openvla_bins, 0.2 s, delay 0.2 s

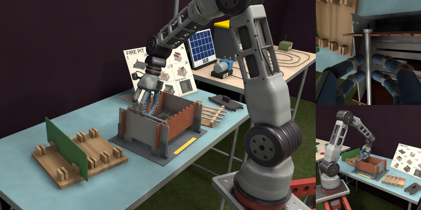R -57 28 1217, -25 96 14, 53 1 85, 13, tips 18 -14 146, 18 15 146, -18 14 146, -18 -14 146. Base. Camera 681, 6 -90 -42

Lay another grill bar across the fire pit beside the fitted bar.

131 118 127 128 128 128 27 128 128 128 128 128 128 128 128 128 128 128 128 128 128 128
